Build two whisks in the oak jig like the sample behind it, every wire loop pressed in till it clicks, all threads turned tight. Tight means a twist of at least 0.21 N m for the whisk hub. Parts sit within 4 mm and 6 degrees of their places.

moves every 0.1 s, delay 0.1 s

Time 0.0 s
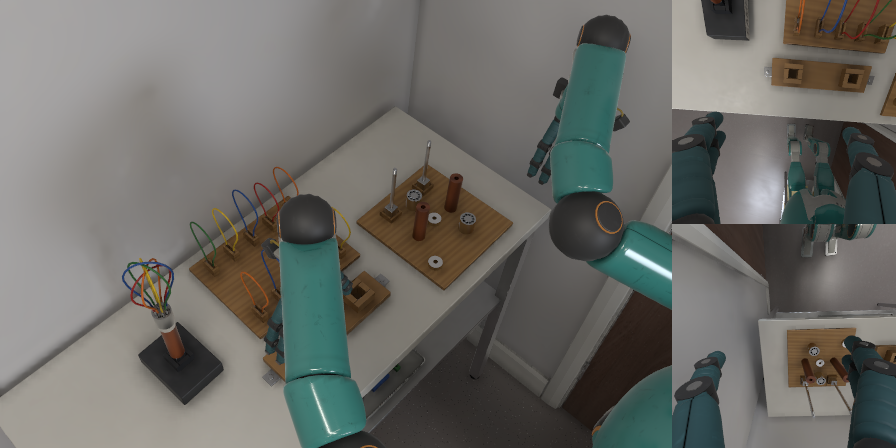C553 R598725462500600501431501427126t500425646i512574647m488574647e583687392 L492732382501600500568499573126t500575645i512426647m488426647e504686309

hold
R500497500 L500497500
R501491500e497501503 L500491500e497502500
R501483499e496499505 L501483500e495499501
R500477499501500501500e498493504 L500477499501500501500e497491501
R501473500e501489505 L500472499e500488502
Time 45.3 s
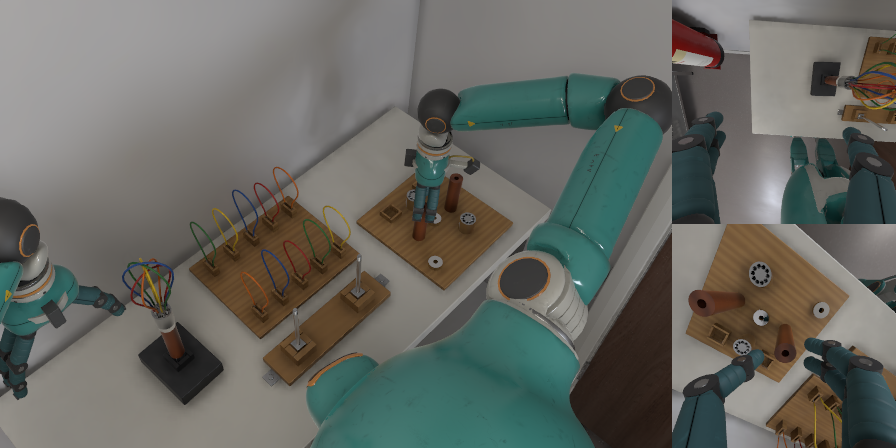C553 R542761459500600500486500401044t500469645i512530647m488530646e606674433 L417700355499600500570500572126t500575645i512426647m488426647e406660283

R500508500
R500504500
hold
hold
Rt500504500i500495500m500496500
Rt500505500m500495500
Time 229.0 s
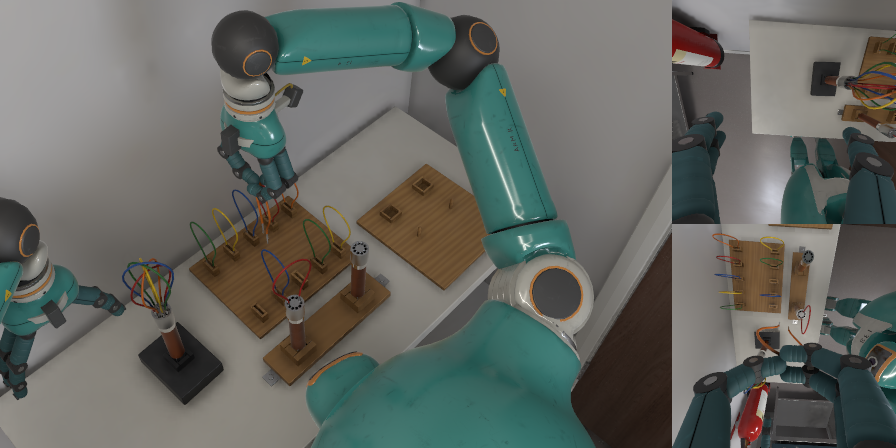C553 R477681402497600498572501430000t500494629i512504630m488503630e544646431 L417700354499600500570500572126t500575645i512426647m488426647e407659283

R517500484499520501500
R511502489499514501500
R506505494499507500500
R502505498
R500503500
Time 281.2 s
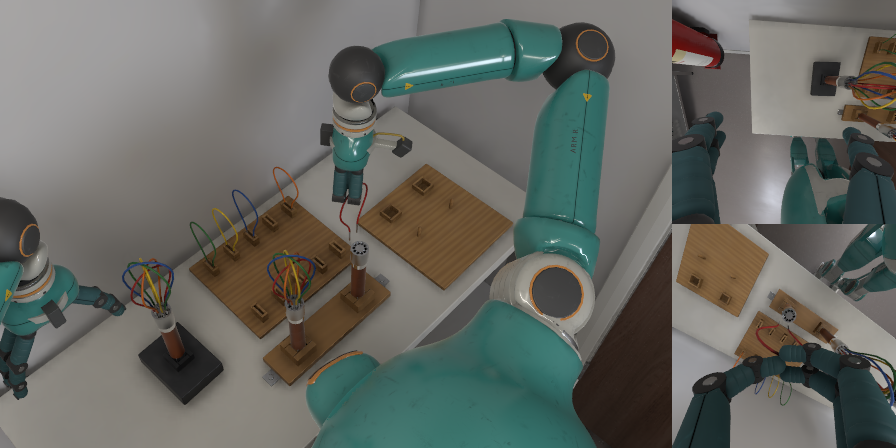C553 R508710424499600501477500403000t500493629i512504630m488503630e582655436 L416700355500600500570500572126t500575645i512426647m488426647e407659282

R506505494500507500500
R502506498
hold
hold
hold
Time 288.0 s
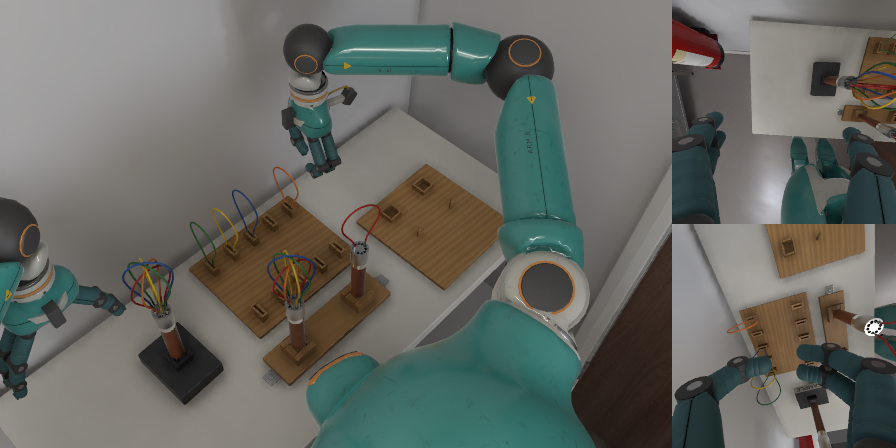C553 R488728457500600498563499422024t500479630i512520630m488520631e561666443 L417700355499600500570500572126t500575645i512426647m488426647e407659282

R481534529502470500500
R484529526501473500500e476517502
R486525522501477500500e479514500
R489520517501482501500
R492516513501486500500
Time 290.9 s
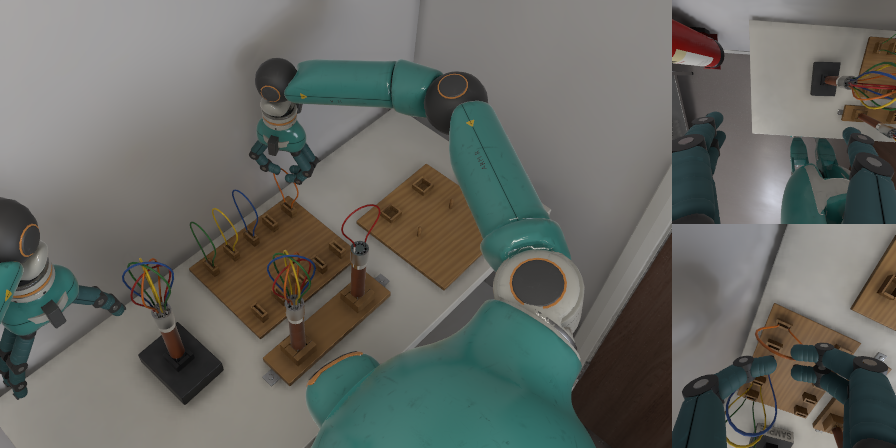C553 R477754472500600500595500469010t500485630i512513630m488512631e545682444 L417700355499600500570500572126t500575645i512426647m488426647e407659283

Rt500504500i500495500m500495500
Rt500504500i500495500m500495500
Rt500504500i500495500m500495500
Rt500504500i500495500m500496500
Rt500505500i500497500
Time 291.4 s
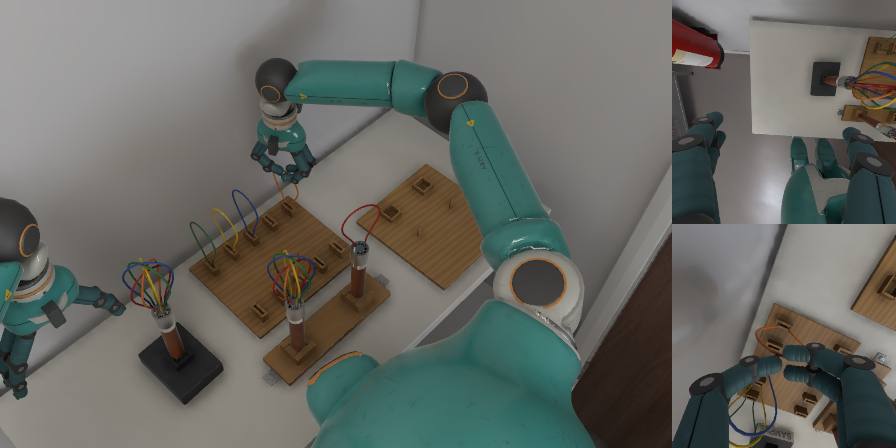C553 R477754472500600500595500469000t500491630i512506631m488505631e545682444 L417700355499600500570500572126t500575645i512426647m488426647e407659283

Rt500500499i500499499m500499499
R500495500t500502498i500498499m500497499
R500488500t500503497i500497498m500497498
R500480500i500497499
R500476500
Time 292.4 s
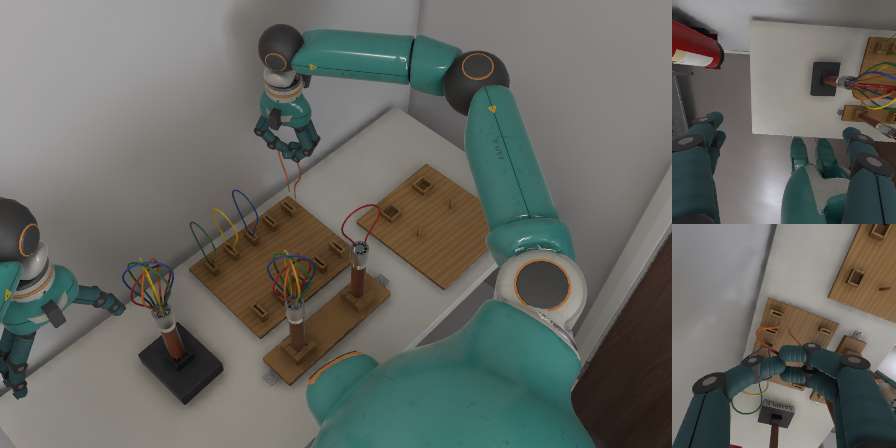C553 R481730465500600500590500457000t500493629i512504630m488503630e553669443 L417700355499600500570500572126t500575645i512426647m488426647e407659283

R517459474499512500500
R517459475499512500500
R517458475499513500500
R517459474499513500500
R517459474499512500500
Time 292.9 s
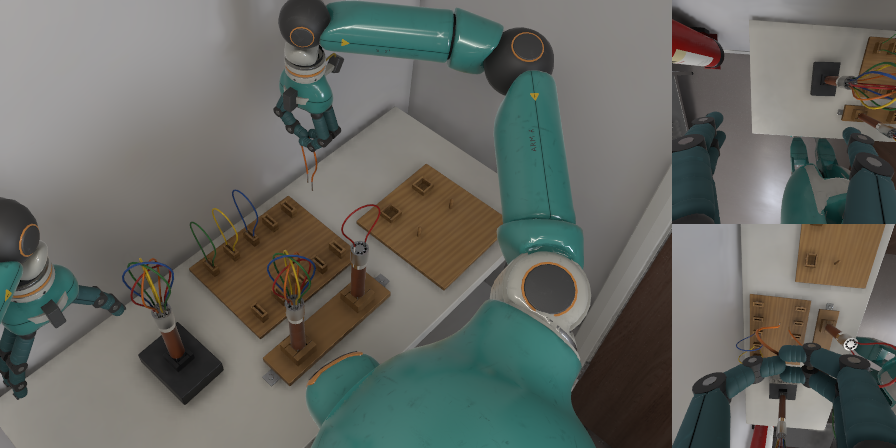C553 R491707451499600500577501437000t500493629i512504630m488503630e565658440 L417700355499600500570500572126t500575645i512426647m488426647e407659283

R517459474499512500500
R517459474499512500500
R518460474499513500500e514481490
R519462472499514501500
R520471470499515501500
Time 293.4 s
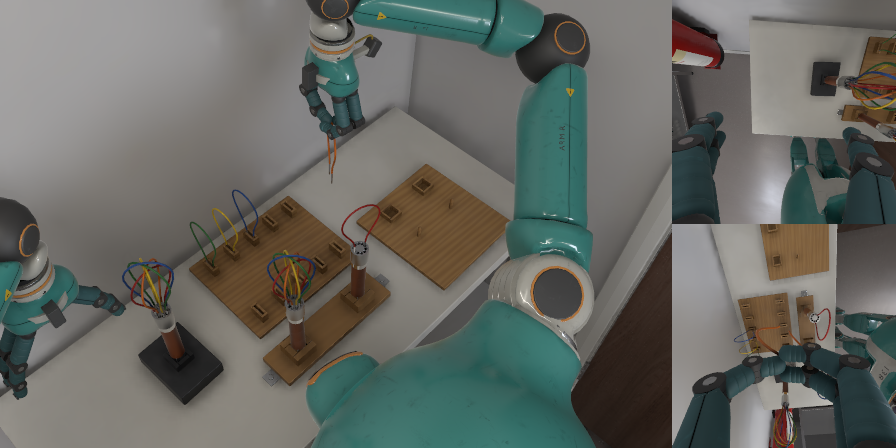C553 R500685436497600499560501420000t500493629i512504630m488503630e573649435 L417700355499600500570500572126t500575645i512426647m488426647e407659282

R521483468499515500500
R519492471499514500500
R516498476499512500500
R511502483500508500500
R505505491500504500500
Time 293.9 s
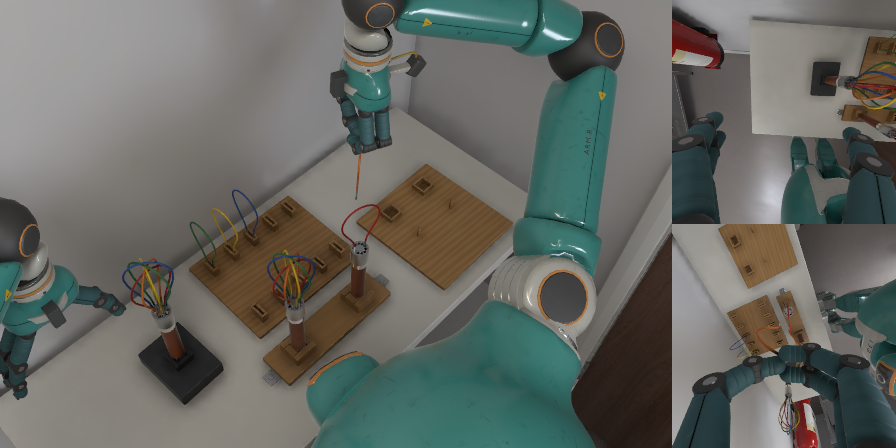C553 R509681422496600500540502408000t500493629i512503630m488503630e581647433 L417700355499600500570500572126t500575645i512426647m488426647e407659283

R501505497499502500500
R500503500
hold
hold
hold
hold
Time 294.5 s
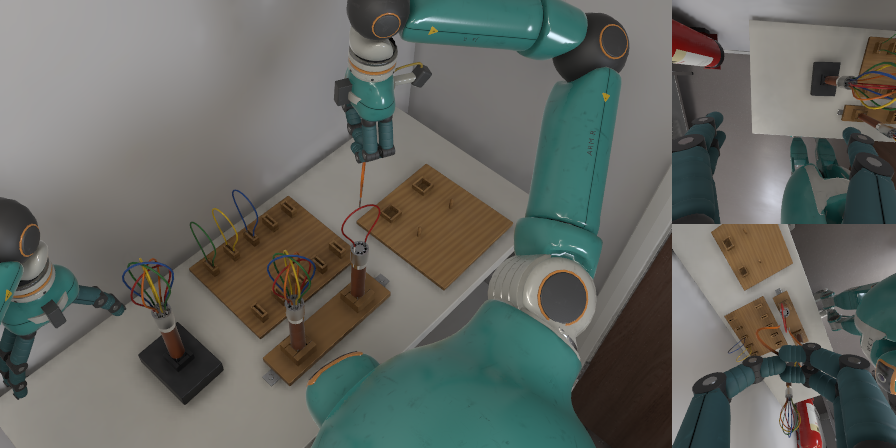C553 R510682422496600499538501407000t500493629i512503630m488503630e582648433 L417700355499600500570500572126t500575645i512426647m488426647e407659283

R500502500501500497500
R500504499502500495500
R500508499
R500513500
R500517501500502500500
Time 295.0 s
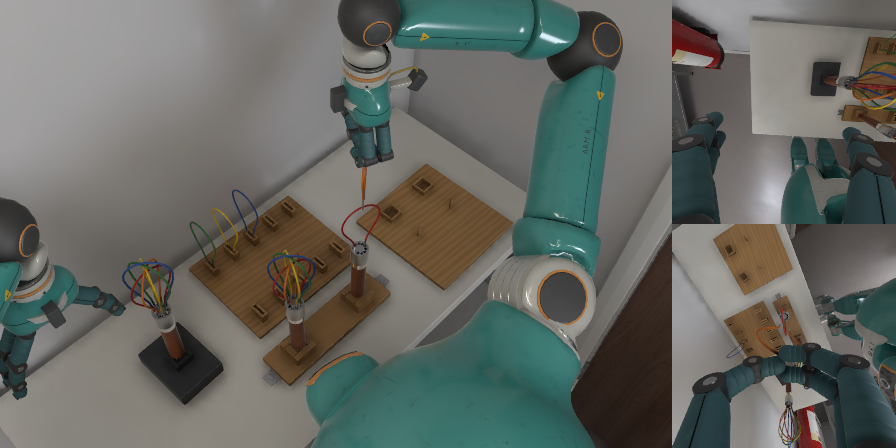C553 R510686421501600501538501407000t500493629i512503630m488503630e580648433 L416700354499600500570500572126t500575645i512426647m488426647e407659283

R500520500500506500500
R500528500500511500500
R499534501500515500500e505506502
R499534501500515500500
R500531501500513500500
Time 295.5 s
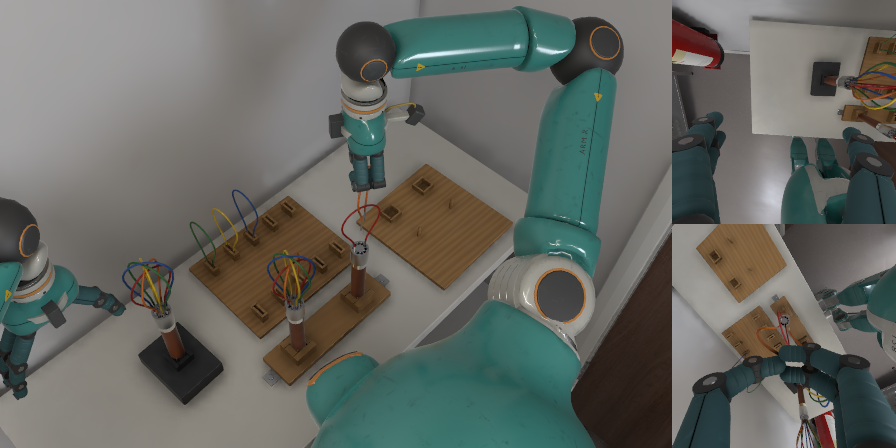C553 R510701422501600501518501402000t500493629i512503630m488503630e582651435 L417700355499600500570500572126t500575645i512426647m488426647e406659283

R500525501500510500500
R500519500500506501500
R500514500
R500510500
R500505500
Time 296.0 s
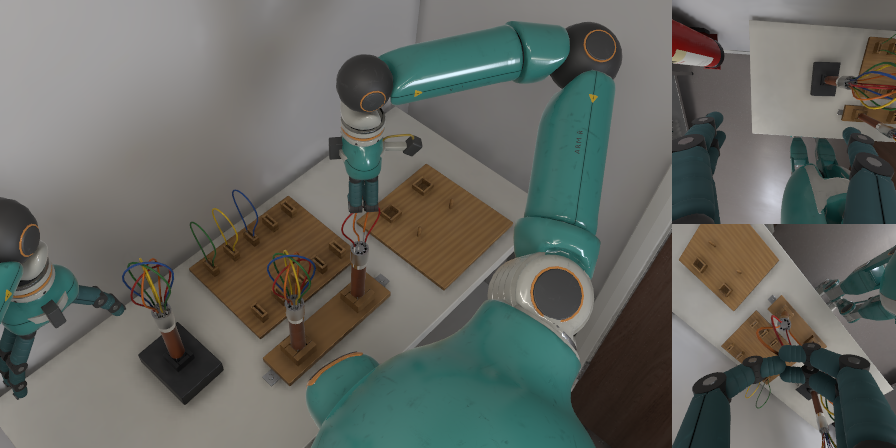C553 R510711422501600501508501400000t500493629i512503630m488503630e582654436 L417700355499600500570500572126t500575645i512426647m488426647e407659283

hold
hold
R500500500
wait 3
R499501500
R499502500501500500500
R499504500
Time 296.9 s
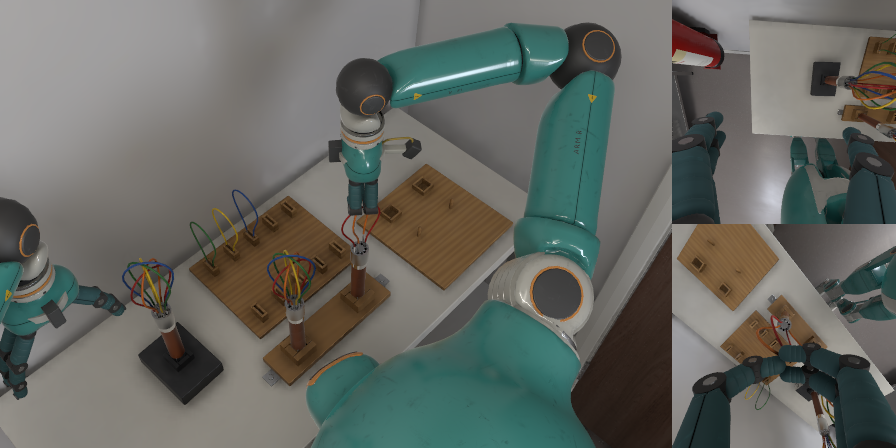C553 R509712422501600502508502400000t500493629i512503630m488503630e582654436 L417700355499600500570500572126t500575645i512426647m488426647e406659283

R499505500
R500505500
R500505500
R500505500
R500504500
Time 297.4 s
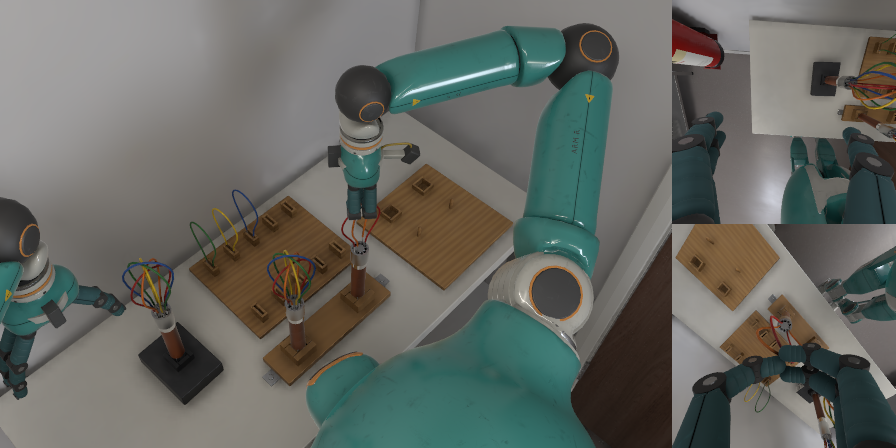C553 R509714422501600502508502400000t500493629i512503630m488503630e582655437 L417700355499600500570500572126t500575645i512426647m488426647e406659283

R500502500
hold
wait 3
R500504500t500506496i500495497m500496498
R500507500t500511492i500491494m500492495
R500508500t500514490i500488492m500489493
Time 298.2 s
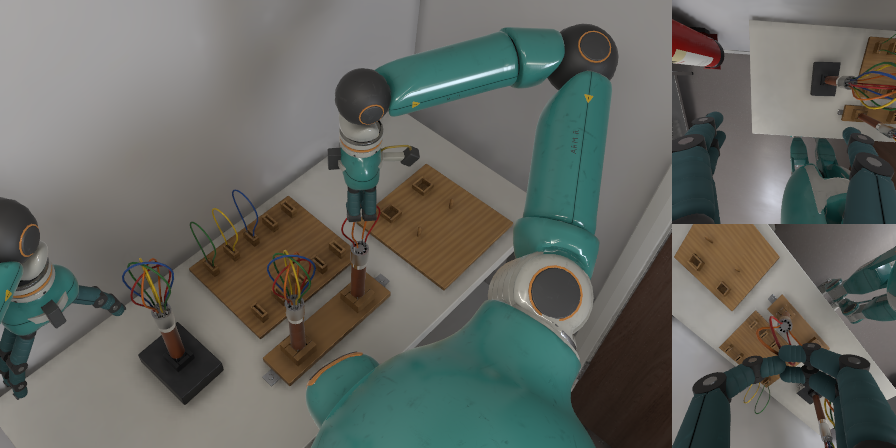C553 R509716422501600502508502400000t500493628i512503629m488502629e582655437 L417700354499600500570500572126t500575645i512426647m488426647e407659283

R500511500
R501513500
R501514501i500488494
R502513501
R502513500
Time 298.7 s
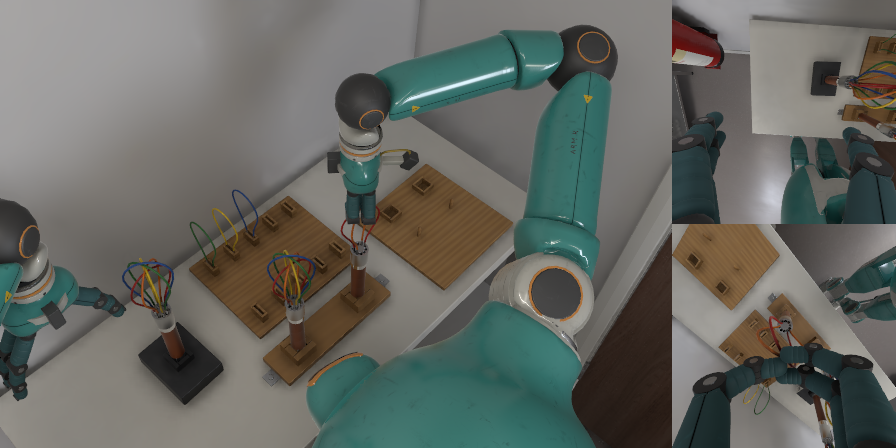C553 R509717422500600503508503400000t500495626i512505627m488499627e582656437 L417700354499600500570500572126t500575645i512426647m488426647e406659283

Rt500510495i500489497m500494497
Rt500508497i500490498m500496498
Rt500506499i500492500m500498499
Rt500504500i500494501m500499500
R502511501t500503501i500496502m500501501
R502506501t500499503i500500503m500505502
R502501501t500491504i500509504m500513502
R501501501t500485505i500513503m500514501
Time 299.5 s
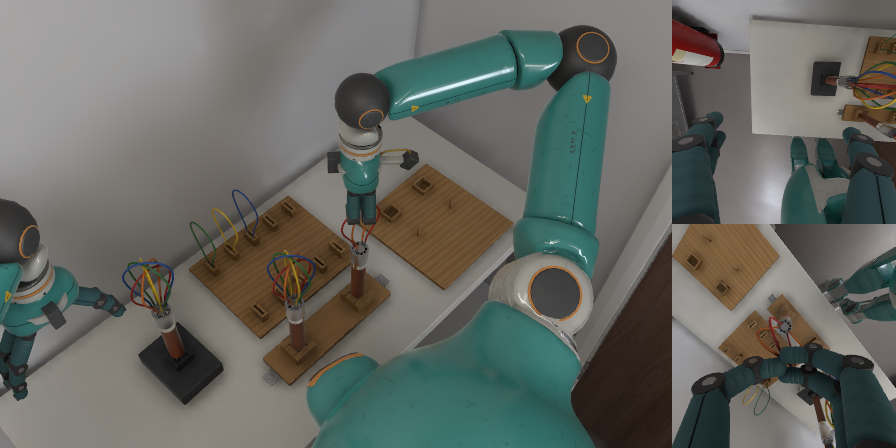C553 R509717422501600502509502400000t500492627i512505628m488504629e582656437 L416700354500600500570500572126t500575645i512426647m488426647e406660283

Rt500485504i500514502m500516501
Rt500492501i500510501
R500498500m500506501
R500489500t500500499i500502500
R498479501500499500500e498492496
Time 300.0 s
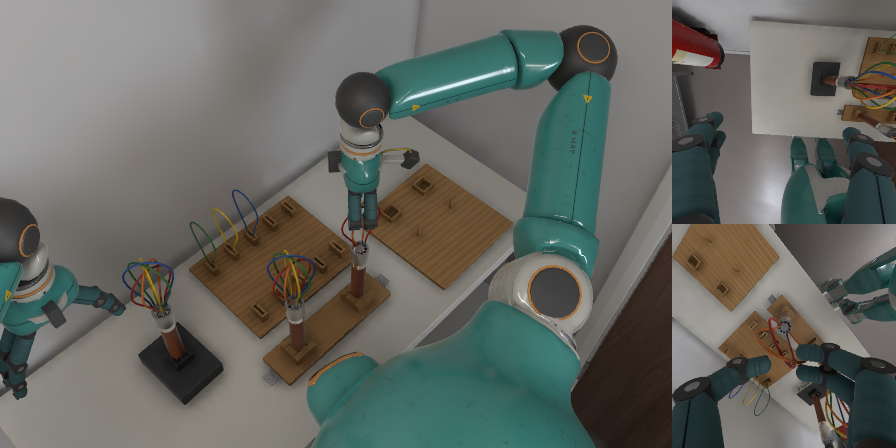C553 R509715422501600502508502400024t500479630i512520630m488520630e582655437 L417699354499600500570500572126t500575645i512426647m488426647e406659282

R488480505500493500500e490489497
R476486510500487500500e478493502
R464497515500481500500e467499505
R457506519499476500500
R456513520499475500500
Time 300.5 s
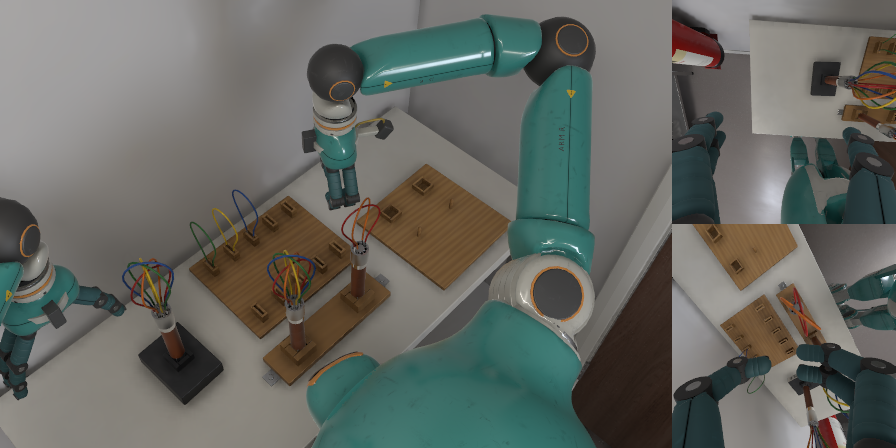C553 R495710428500600501535501406024t500479629i512520630m488520630e569653438 L417700355499600500570500572126t500575645i512426647m488426647e406659283

R458518518500476500500
R461525516500477500500
R463530516500479501500
R464533516500480501500
R464533515501480501500
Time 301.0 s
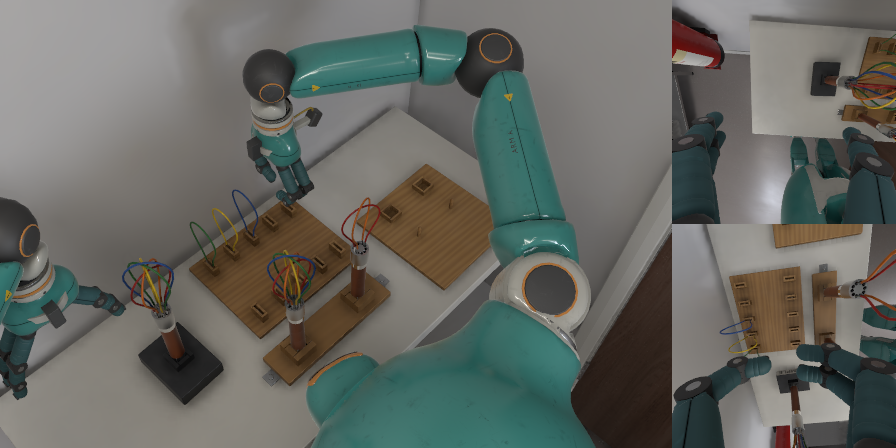C553 R474723437500600500570500429024t500479629i512520630m488520630e549662440 L417700355499600500570500572126t500575645i512426647m488426647e406659283

R465533515501480501500
R466531515500480501500
R469529514500482500500e468518493
R472526512501485500500
R477520509501487500500
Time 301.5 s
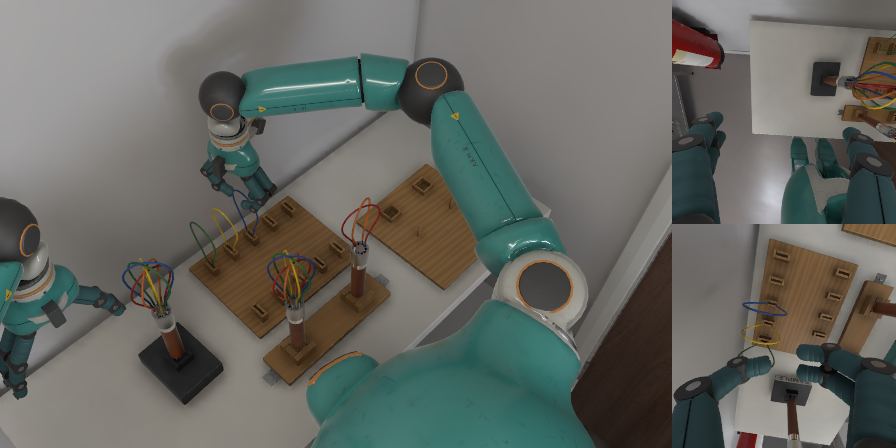C553 R457739445500600500590500457024t500479629i512520630m488520630e530672438 L417699355499600500570500572126t500575645i512426647m488426647e407659282

R483517507500490500500
R489510505500494501500
R494506503500496501500
R497503502
hold
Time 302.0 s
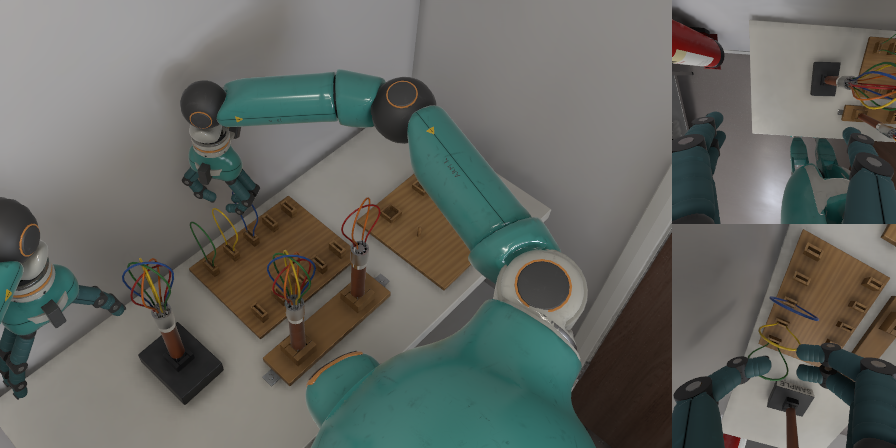C553 R451744447500600499595500468024t500479629i512520630m488520630e524677435 L417700355499600500570500572126t500575645i512426647m488426647e407659283

hold
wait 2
R498507498
R496513496500499500500
R497516496
R498513498
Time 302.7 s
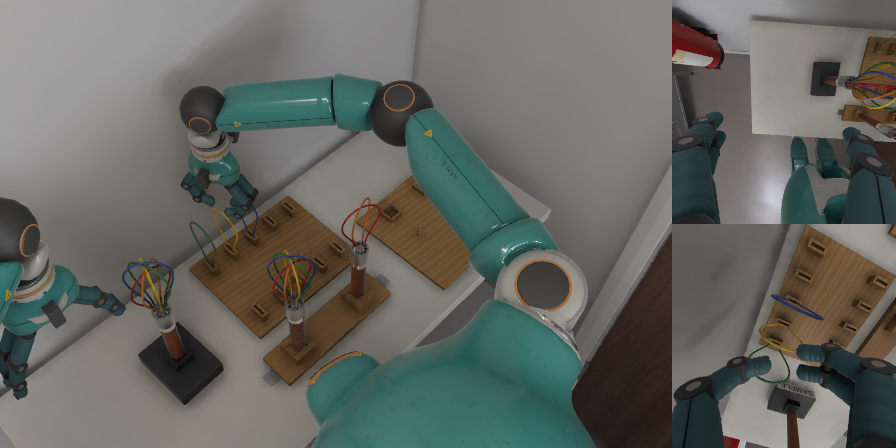C553 R450748446500600499595500469024t500479629i512520630m488520630e523679435 L417700355499600500570500572126t500575645i512426647m488426647e407659283

R499511500
R500508500
hold
R500501500
hold
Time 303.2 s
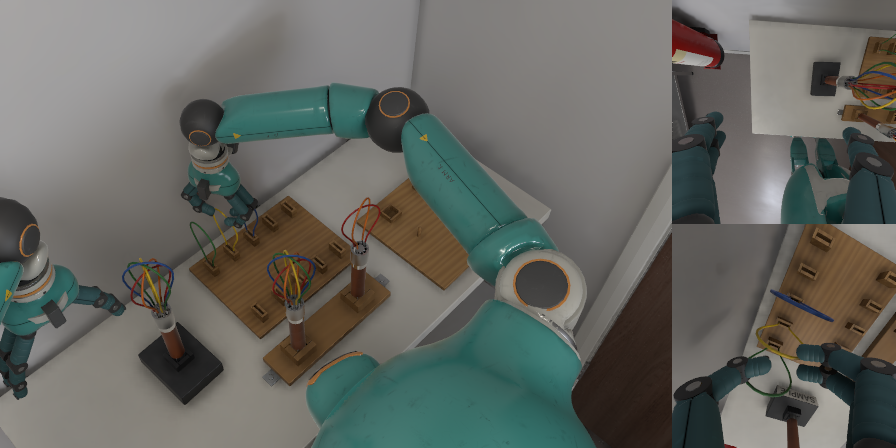C553 R450752446500600499595500469024t500479629i512520630m488520630e523681435 L417700355499600500570500572126t500575645i512426647m488426647e407659282

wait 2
Rt500506500i500495500m500495500
hold
Rm500495500
Rt500503500i500495500m500495500
Rt500502500i500495500m500495500
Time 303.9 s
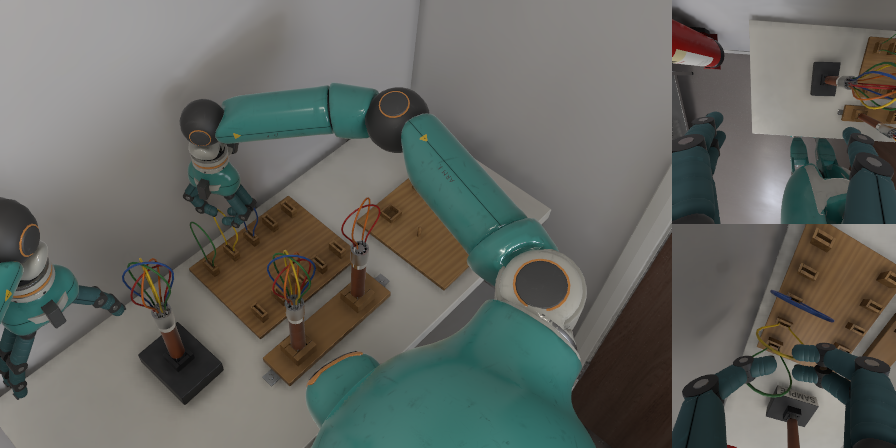C553 R450752446500600499595500469012t500485629i512515630m488514631e523681435 L417700355499600500570500572126t500575645i512426647m488426647e407659283

Rt500503500i500495500m500495500
Rt500503500i500495500m500495500
Rt500504500i500495500m500495500
Rt500504500i500495500m500495500
Rt500504500i500495500m500496500
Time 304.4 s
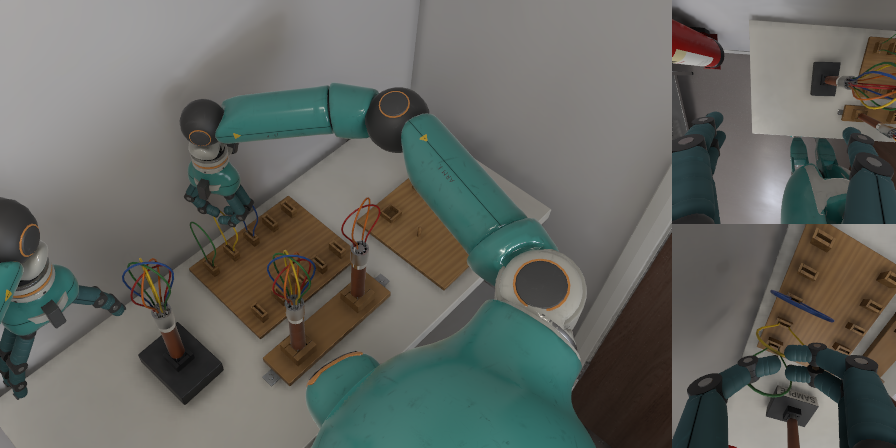C553 R450752446500600499595500469000t500490630i512507630m488507631e523681435 L417700355499600500570500572126t500575645i512426647m488426647e407659283

Rt500504500i500497500
Rt500500499i500499500m500499500
R500496500t500502498i500498499m500497499
R500487500t500503498i500497498
R500478500
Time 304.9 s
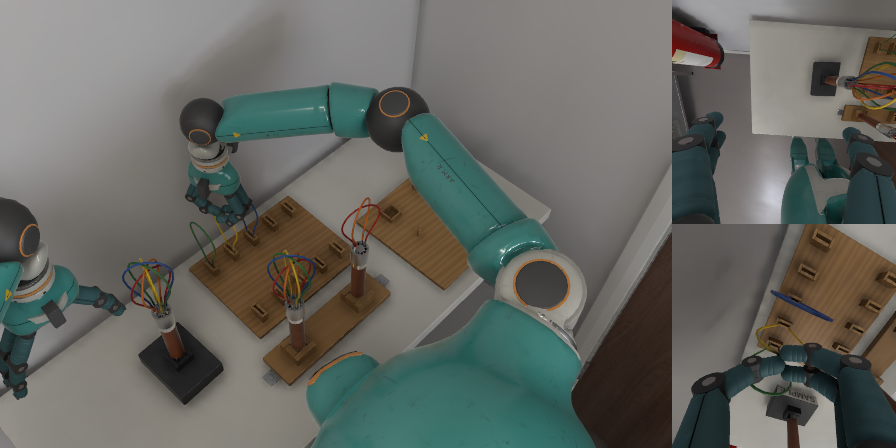C553 R450750446500600499595500469000t500493629i512504630m488503630e523680435 L417700355499600500570500572126t500575645i512426647m488426647e407659283

R500474500i500498499m500498499
R501467500
R501457500
R507451497
R518454493500501500500
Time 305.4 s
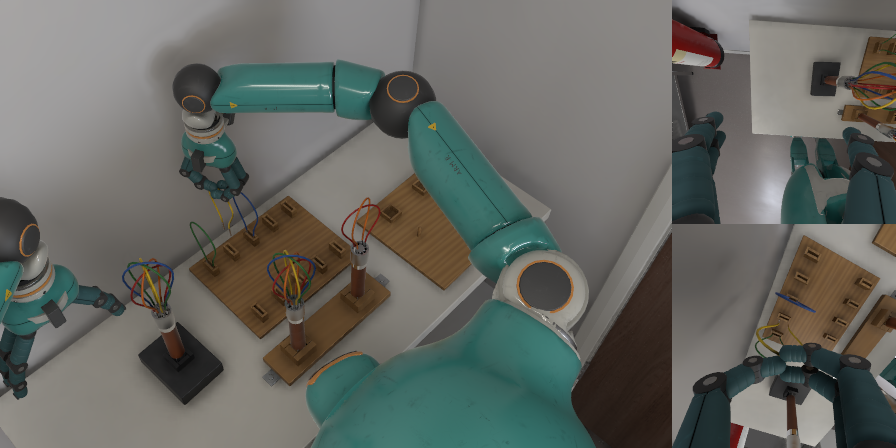C553 R451730445500600499595500468000t500493629i512504630m488503630e525670434 L416700355499600500570500572126t500575645i512426647m488426647e407659282

R528457489500503500500
R533460487500504500500
R535461486500504500500
R535462485499504500500
R535462485499504499500e533478499
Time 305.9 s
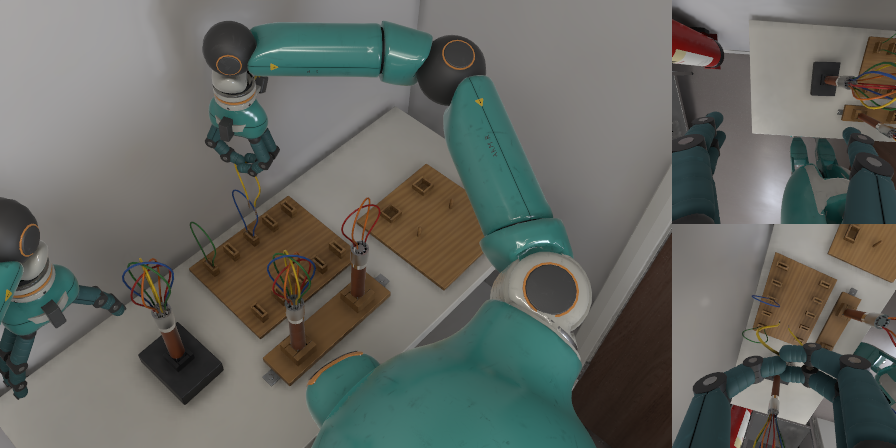C553 R468708439499600500593501462000t500493629i512504630m488503630e543658437 L417700355500600500570500572126t500575645i512426647m488426647e407659282

R536462485500504499500
R535462485500504500500
R535463486499504500500
R535463486499504499500
R536464486499504499500
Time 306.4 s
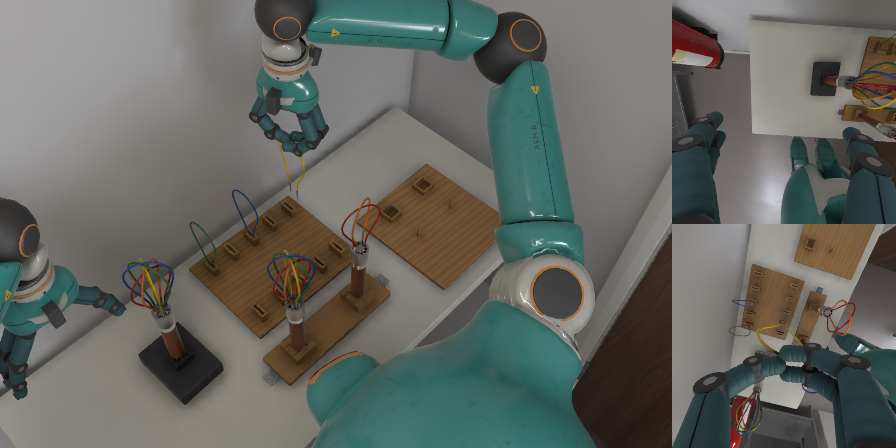C553 R487687431499600500589501455000t500493629i512504630m488503630e560648436 L417700355499600500570500572126t500575645i512426647m488426647e407659282

R538470484500504500500
R541481483500505500500
R539491484499505500500
R533497487499504499500e529501496
R522501491e521500496
